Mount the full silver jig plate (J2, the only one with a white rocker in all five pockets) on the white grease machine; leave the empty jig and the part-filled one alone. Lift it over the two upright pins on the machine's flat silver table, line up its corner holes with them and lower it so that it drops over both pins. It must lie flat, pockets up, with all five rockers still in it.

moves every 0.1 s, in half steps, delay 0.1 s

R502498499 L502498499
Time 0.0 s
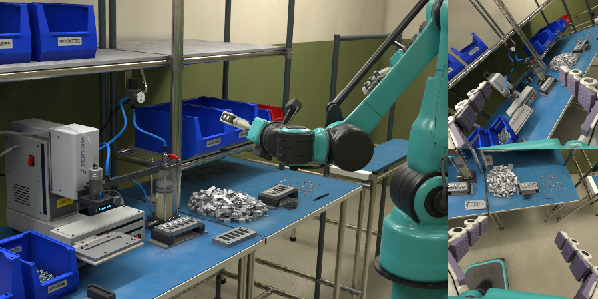C514 R621564701462575554584504554116e665514561 L516571583470507595588541525116e611502535

R489502501502496499500 L497502508498500501500
R471510504503490496500 L488510524494502501500
R443522507506480495500 L476520546488504504500
R419534512507474492500 L465532565482506505500
R398546516508466489500 L457544578479506506500
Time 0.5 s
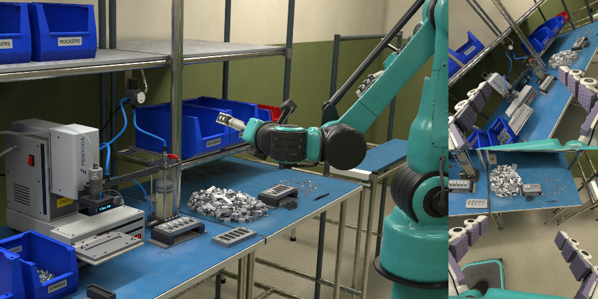C514 R615567702460575553580501560116e667513564 L513573588471511595588543522116e608502535

R387556517510462488500 L451552585477508507500
R382564515512460487500 L450558591475508508500
R382568515512458487460 L450564591472508507460
R384570514512458487460 L450566588472508507460
R388572514510458488460 L452568587472508507460
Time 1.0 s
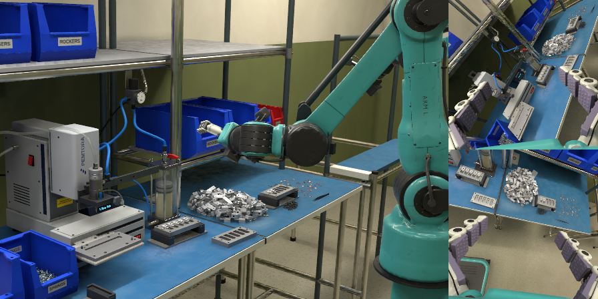C514 R589581706453575546559488580116e668506583 L502586608476527593586550508116e592503536

R388574514510458488460 L453570584474508506460
R390576513510458488460 L453572584474508506460
R390580513512458487460 L454574582472508507460
R392582512512458487460 L454576582473508509460
R395584513511458486463 L456578581473508509464
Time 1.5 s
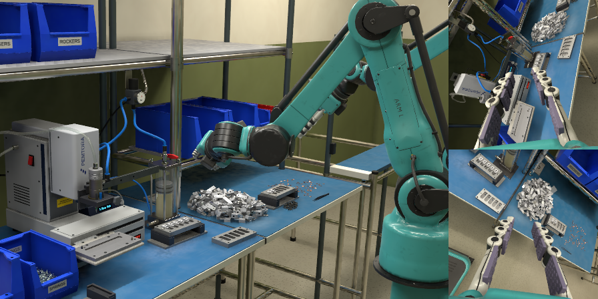C514 R566596709448576538533477592036e655502608 L492601625480542589584554493036e574508544

R395584513511458486500 L456578581475508508500
R395586515511458486500 L455580579474508506500
R396586512510458488500 L455580579474508506500
R399586513510458488500 L456580576472508507500
R399586513512458487500 L457580578473508509500
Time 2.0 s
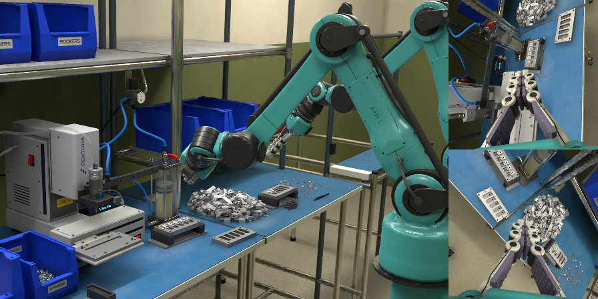C514 R540618712445579527497466594000e634509631 L480621645483559579579556475000e559517557

R399588513511458486500 L457580575473508509500
R399588513511458486500 L457582575475508508500
R401590512512458487500 L457582575474508506500
R401588512512460487500 L457582575474508506500
R400588510512460487500 L457580575475508508500
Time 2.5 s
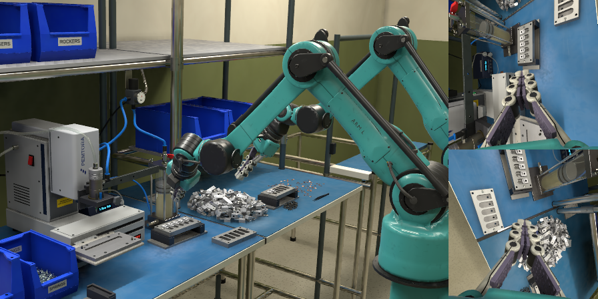C514 R520637715447583517467461586000e614525647 L471638661484571568574554461000e549532571

R399586513512460487500 L457580574475508508500
R403582511510460488500 L457576571475506508500
R412572511510464488500 L461568565477506507500
R428556508509472491500 L469552554483504506500
R446540505506478495500 L478536540488504506500
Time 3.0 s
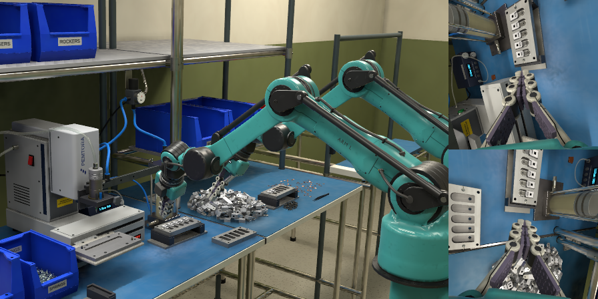C514 R496658719452588507437460566000e597548656 L461658679484583553568548445000e542553585

R468522503505486497500 L488520524493502504500
R485508501
hold
hold
hold
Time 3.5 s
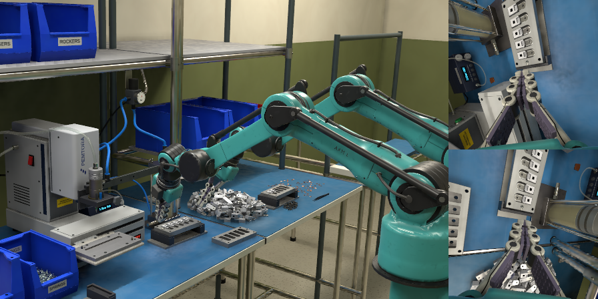C514 R490662720454588506431460560000e592559657 L458662683483585549567547442000e541562589

hold
hold
hold
R502494499 L501494497
R502492499
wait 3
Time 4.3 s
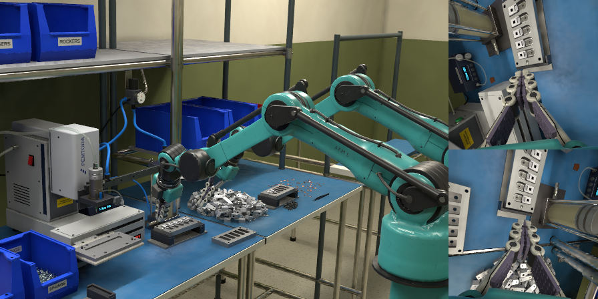C514 R490662720453588506431459560000e592558657 L458662683483585550567547442000e541562589

R496506497 L498506501
R492518497 L495516503
R487532497 L492530506
R486540498 L492538506498500501500
R487540497 L494542505
R490536498 L497536504
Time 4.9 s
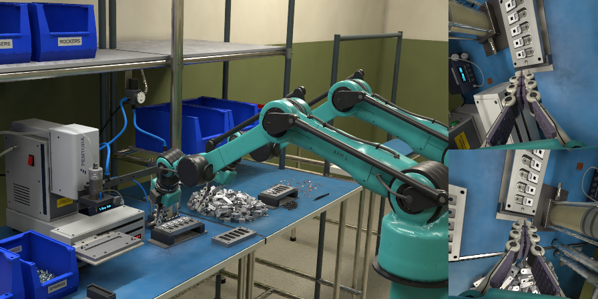C514 R488667720453588506431459560000e591563658 L457667684483585549567547442000e539567590

R495528498 L501528502
R498520496 L503518501
R496510493 L506508504
R495500489 L508502507
R491496487 L513498512
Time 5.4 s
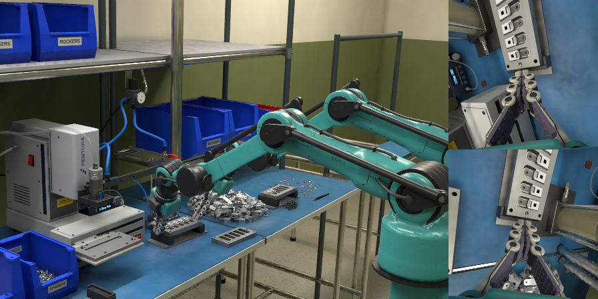C514 R486674719453588506431459560000e589569658 L456673685483586549567547442000e539573591

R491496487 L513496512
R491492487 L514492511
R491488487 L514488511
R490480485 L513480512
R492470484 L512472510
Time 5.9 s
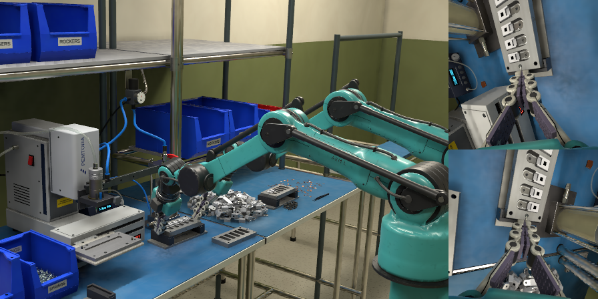C514 R485674719454589507431459560000e589569658 L457673686482586548567547442000e539573592

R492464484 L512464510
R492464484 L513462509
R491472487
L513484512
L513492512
